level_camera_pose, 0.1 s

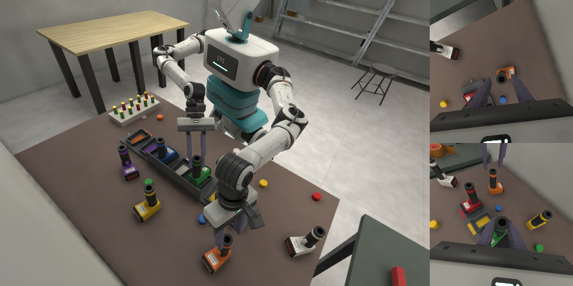R -9 588 481, 10 74 -66, -99 0 -14, 33. L 94 587 231, 9 99 -11, -80 1 -61, 56. Base. Camera 747, 7 70 71, 100 -9 0
R498647370510574434401500486033 L524647308509599489420501439056 B500500500

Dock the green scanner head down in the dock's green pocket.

R497649370509574433401500486000 L523655308509599489420500439056
